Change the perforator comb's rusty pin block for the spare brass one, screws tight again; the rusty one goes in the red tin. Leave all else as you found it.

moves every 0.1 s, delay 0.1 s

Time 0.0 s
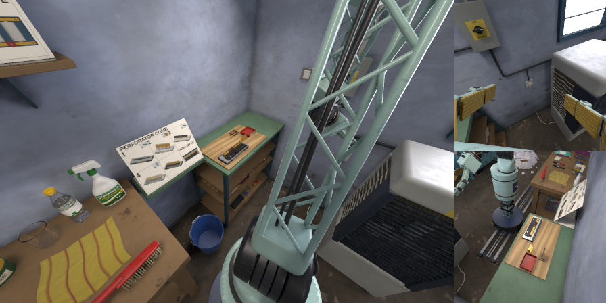C539 R638595416571555544535527410176e553443332

hold
B500504500
B500515500
B500530500
B499543500
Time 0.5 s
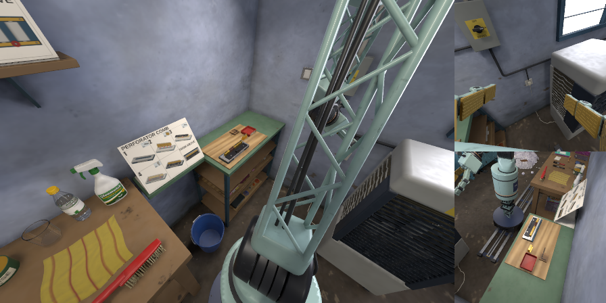C539 R638595416571555544535527410176e554443333

B499551500
B500554500
B500552500
B499545500
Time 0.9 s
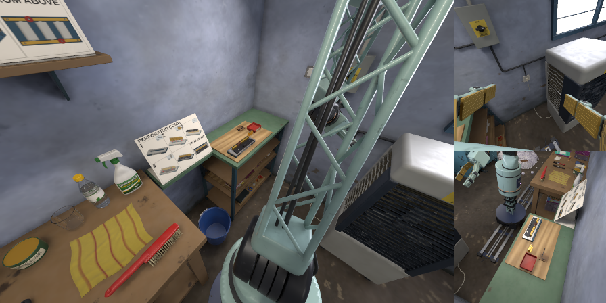C539 R638595416571555544535527410176e555443334

B499534500
B500521500
hold
hold
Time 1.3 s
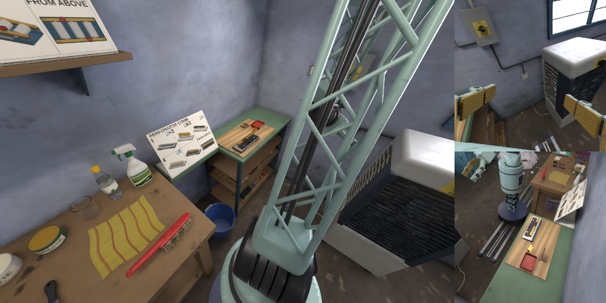C539 R638595416571554545535528411176e553443333

hold
hold
hold
hold
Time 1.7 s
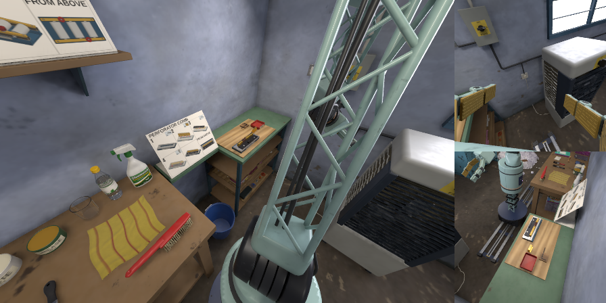C539 R638595416571555544535527410176e553443332

R487508513511511508460
R474516527521523515460
R467521536525529518460
R467521534527531518500
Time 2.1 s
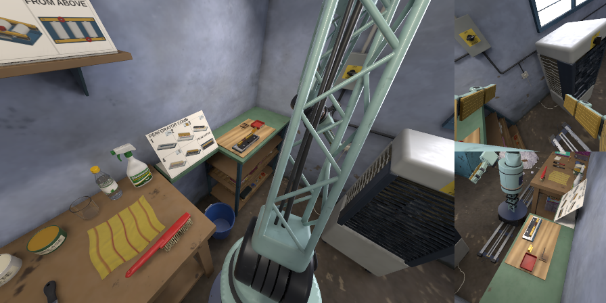C539 R631600423572557539509549413173e551445339

R466521535528530518460
R466521536529531518460
R468520535529532517460
R468520535529533516460
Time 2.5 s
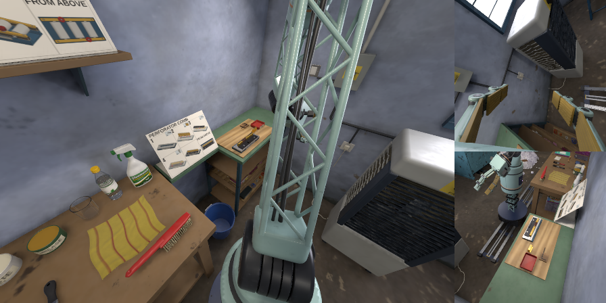C539 R616609438574561528456576452117e543452357

R468520534529534516460
R469519533528535516460
R470519532528535515460
R471519532528536515460
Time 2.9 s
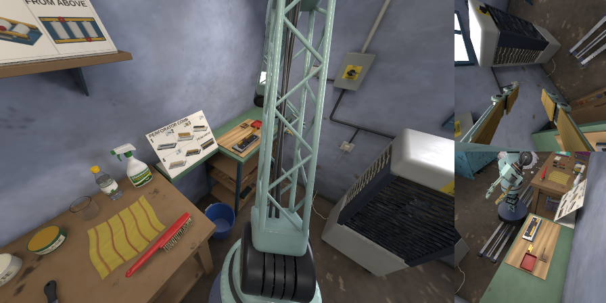C539 R602617453572568516430569518060e536460372

R472518532527537514462
R473517531527537514500
R473518531526538514500
R475517530525539515500
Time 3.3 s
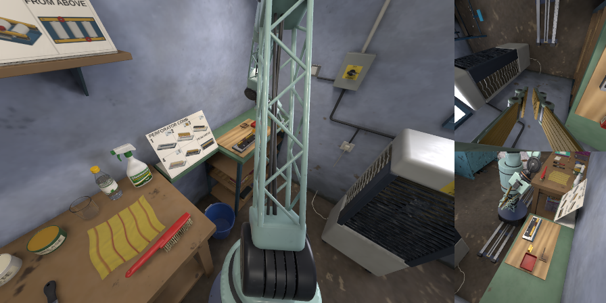C539 R589625467564577506450536579014e531469384

R475517531524539515500
R476517529523540514500
R476517529521541514500
R477518529519542515500
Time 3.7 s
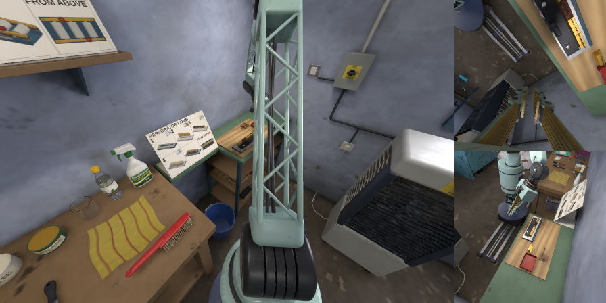C539 R577633480549587499505499600014e531477394

R477517529518542516500
R477517529517543516500
R477517528514543516500
R477518528512544517500
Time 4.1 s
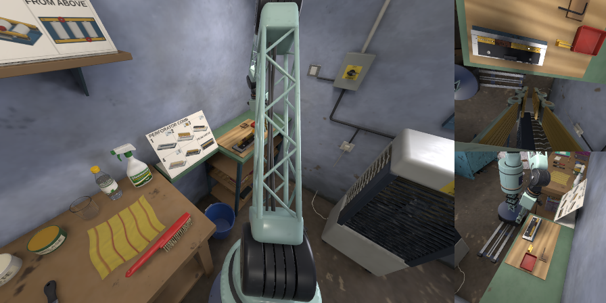C539 R566641493528596496568484572014e534486402

R477518529511545518500
R479518528509544518500
R486512519506529513500
hold
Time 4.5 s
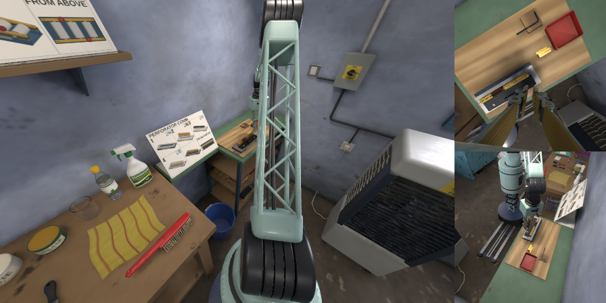C539 R555648505503600497599497513014e540496410

R502499499503501502500
hold
hold
hold
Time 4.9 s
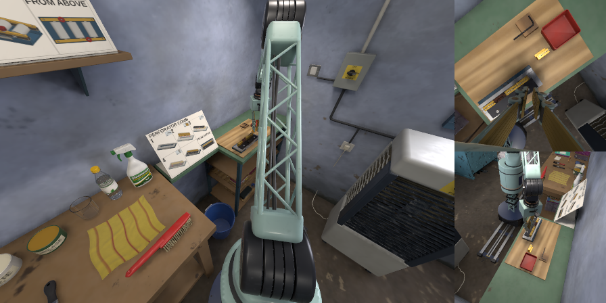C539 R555649505501600500600499509014e542496410

hold
hold
R501500501
hold
hold
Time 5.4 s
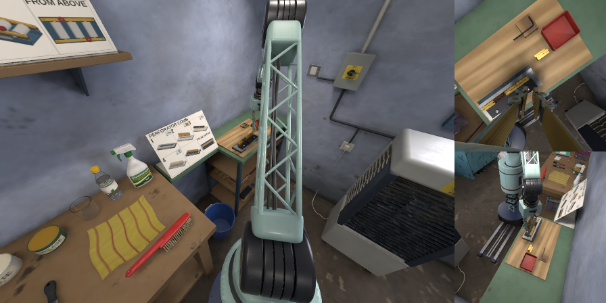C539 R556649505500600500600500509014e542496410

hold
R497512495
R494524492
R495527494
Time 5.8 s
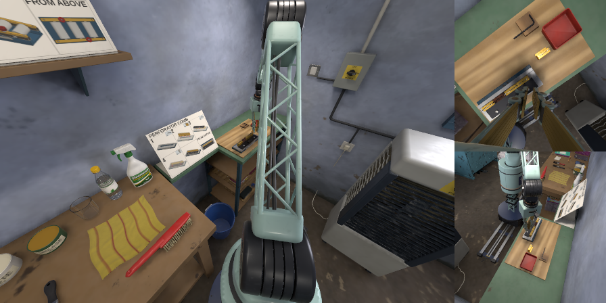C539 R555652504500600500600500509014e542496410

R498520498
R500516499
R500515500
R500512500
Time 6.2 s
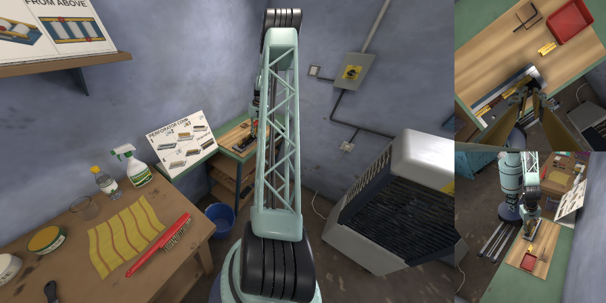C539 R554661503500600500600500509014e542500413

R500509499
R500506499
hold
R500502500
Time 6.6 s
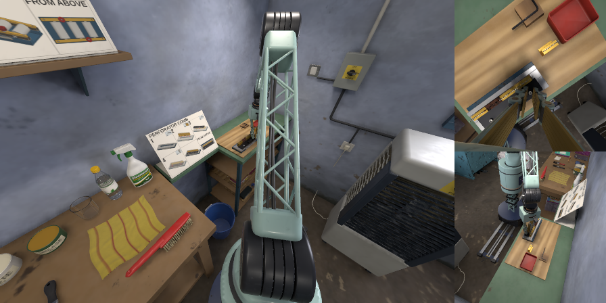C539 R554664503500600500600500509014e542502414

hold
hold
R500501500
R500500500500500500486
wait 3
R500499500500497500500
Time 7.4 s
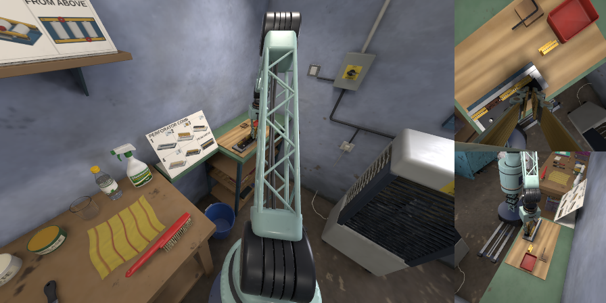C539 R554664503500600500600500509009e542502414

R500499500500483500500
R500499500500468500500
R500499500500461500500
R500499500500460500500
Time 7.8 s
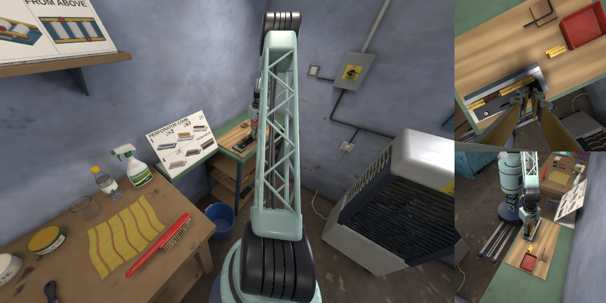C539 R554664503500600500594500534008e542502414

R500499500500459500500
R500500500500459500500
R500500500500460500500
R500500500500460500500
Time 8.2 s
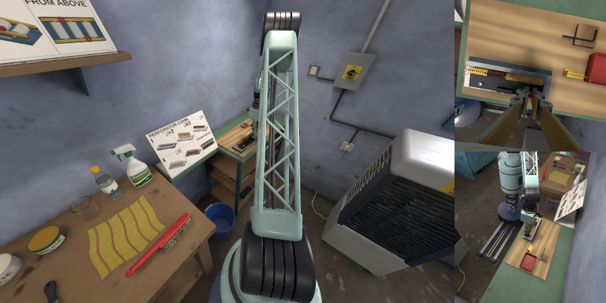C539 R554664503500600500556500583008e542502414

R500500500500460500500
R500500500500460500500
R500500500500460500500
R500500500500460500500
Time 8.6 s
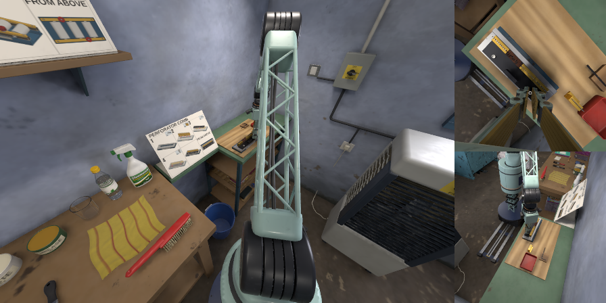C539 R554664503500600500498500600008e543502414

R500500500500460500500
R500500500500460499500
R500500500500460499500
R500500500500460500500
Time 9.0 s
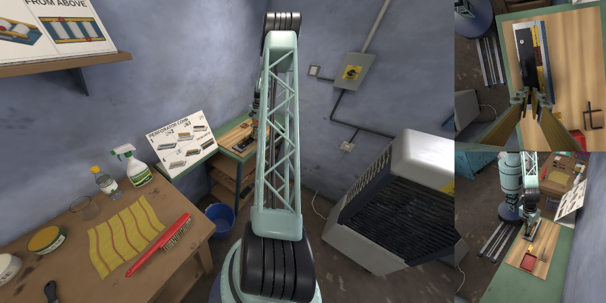C539 R554664503500600500441500580008e542502414

R500500500500460501500
R500500500500460500500
R500500500500460499500
R500500500500460499500
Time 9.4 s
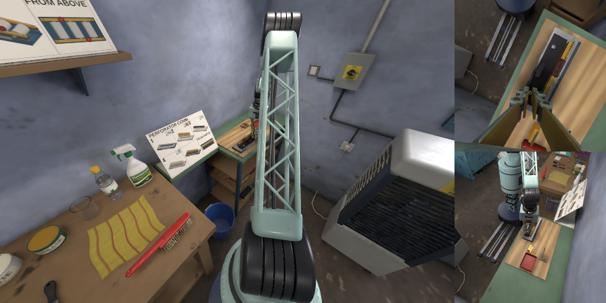C539 R554664503499600500405499531008e543502414

R500500500500460500500
R500500500500460500500
R500500500500460500500
R500500500500459500500
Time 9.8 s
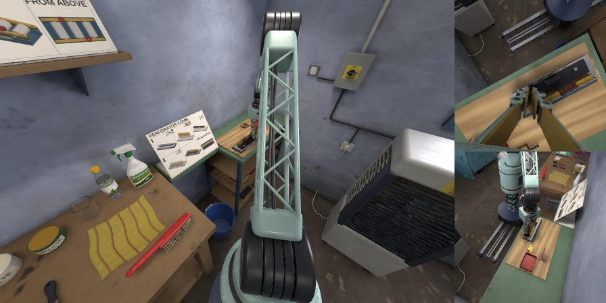C539 R554664503500600500404500471008e542502414

R500500500500460500500
R500500500500460500500
R500500500500460500500
R500500500500460500500
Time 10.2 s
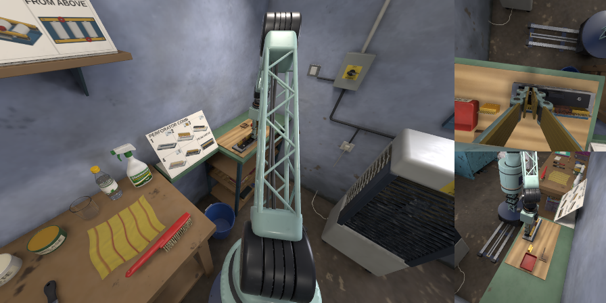C539 R554664503500600500440500420008e543502414

R500500500500460500500
R500500500500460500500
R500500499500460500500
R500500499501460500500
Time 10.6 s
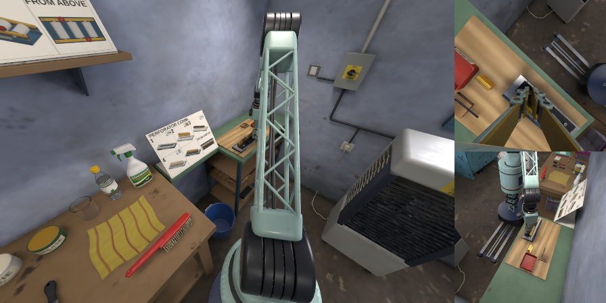C539 R554664503500600500497500400008e543502414

R500500500501460500500
R500500500500460500500
R500500500499460499500
R500501500500460500500
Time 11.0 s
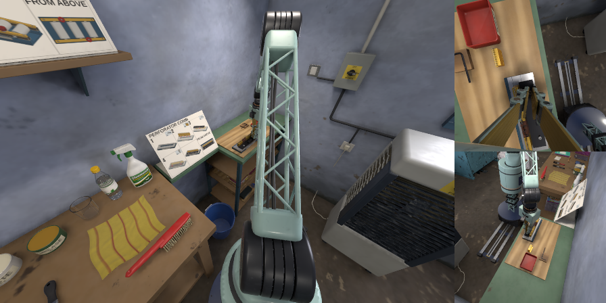C539 R554664503500600500555500417008e543502414

R500501500500460500500
R500501500500466500500
R500501500500482500500
R500501500500495500500
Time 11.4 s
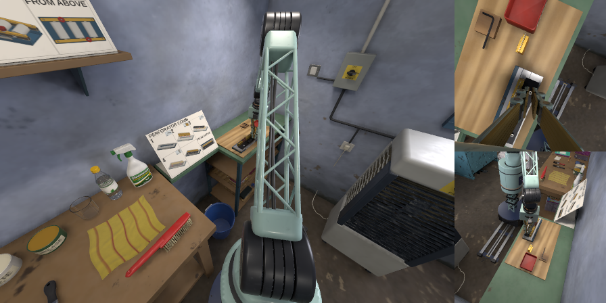C539 R554663503500600500592500461008e542502414

hold
hold
R500501500500500500510
R500501500500500500506
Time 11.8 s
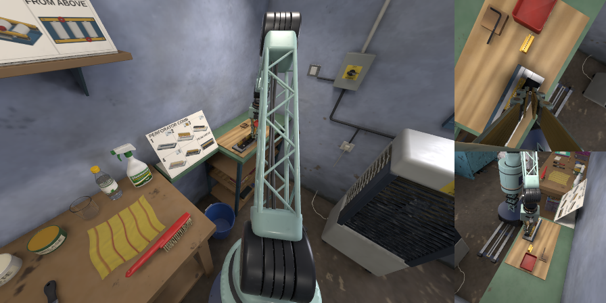C539 R554663503500600500594500465008e542502414

hold
hold
R500501500500507500500
R500499500500523500500
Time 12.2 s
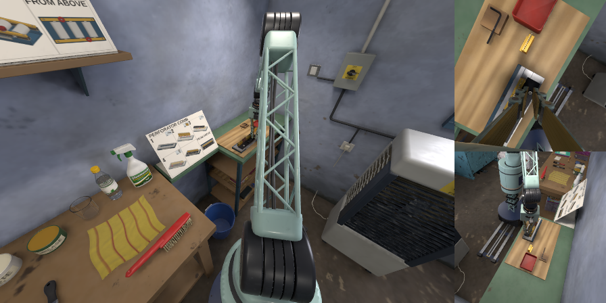C539 R554664503500600500594500465014e542502414

R500500500500536500500
R500500500500540500500
R500500500500540500500
R500500500500540500500
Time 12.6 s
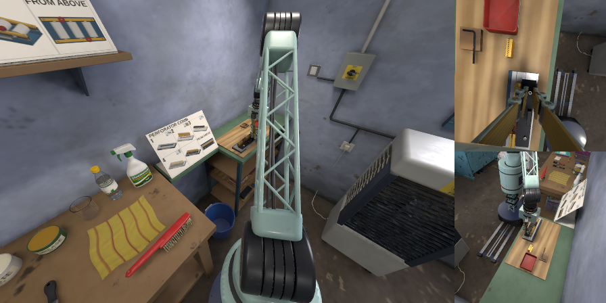C539 R554664503500600500568500427014e542502414

R500500500500540500500
R500500500500540500500
R500500500500540500500
R500500500500540500500
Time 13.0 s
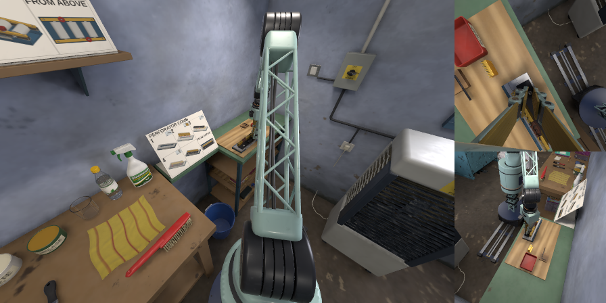C539 R554664503500600500514500401014e543502414

R500500500500540500500
R500500500500540500500
R500500500500540500500
R500500500500541500500
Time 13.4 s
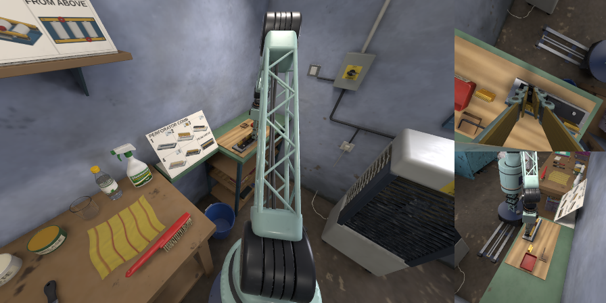C539 R554664503500600500454500411014e543502414

R500500500500540500500
R500500500500540500500
R500500500500540500500
R500500500499540500500
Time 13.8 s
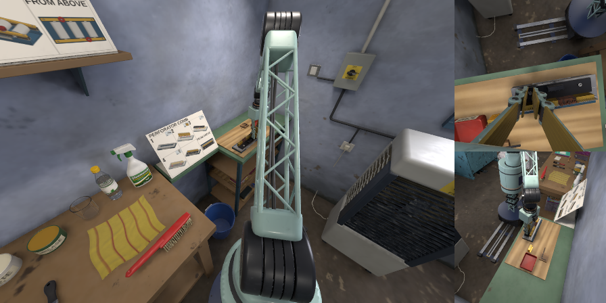C539 R554664503500600500411500455014e542502414

R500500500499540500500
R500500500500540500500
R500500500500540500500
R500500500500540500500
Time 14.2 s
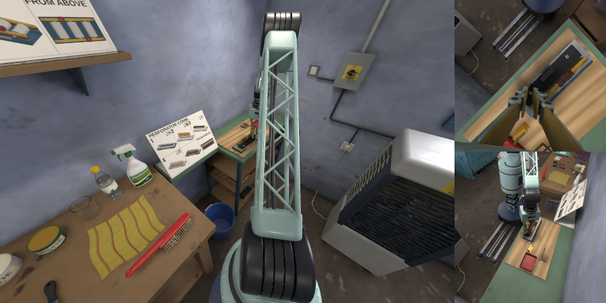C539 R554664503500600500401500515014e542502414

R500500500500540500500
R500500500500540500500
R500500500500540500500
R500501500500540500500
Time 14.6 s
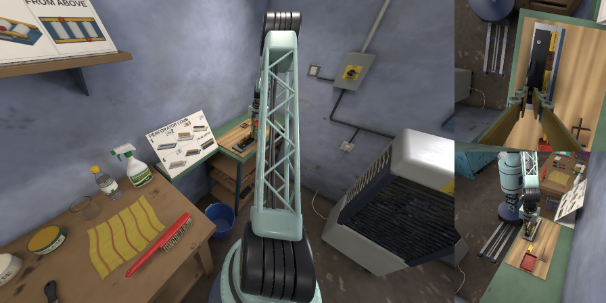C539 R554664503500600500428500569014e542502414

R500500500500540500500
R500500500500540500500
R500500500500540500500
R499500500500540500500
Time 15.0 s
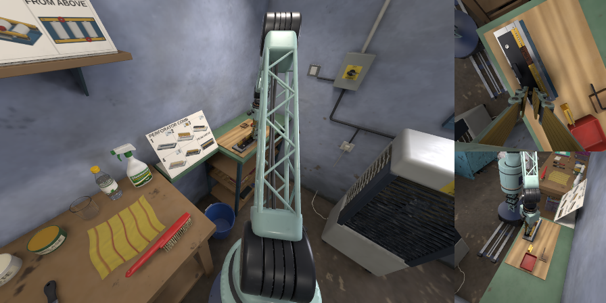C539 R554664503500600500482500598014e543502414

R499500500500540500500
R500500500500540500500
R501500500500540500500
R500500500500540500500
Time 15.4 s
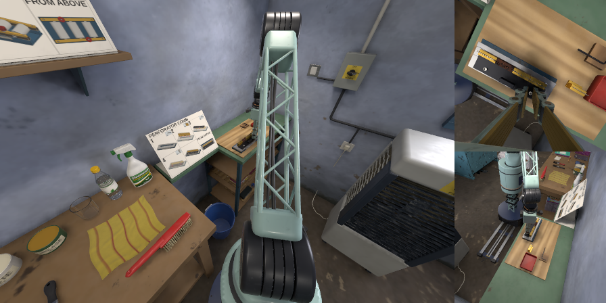C539 R554664503500600500542500591014e542502414

R500500500500541500500
R500500500500541500500
R500500500500540500500
R500500500500539500500
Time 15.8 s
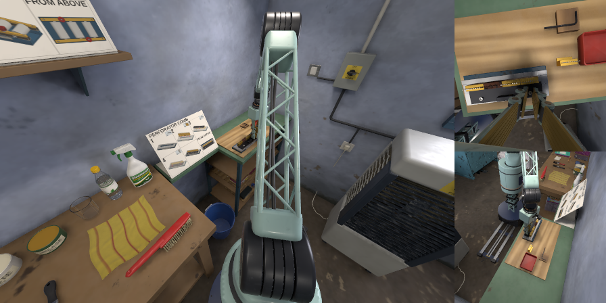C539 R554664503500600500587500549014e542502414

R500500500500529500500
R500500500500513500500
hold
hold
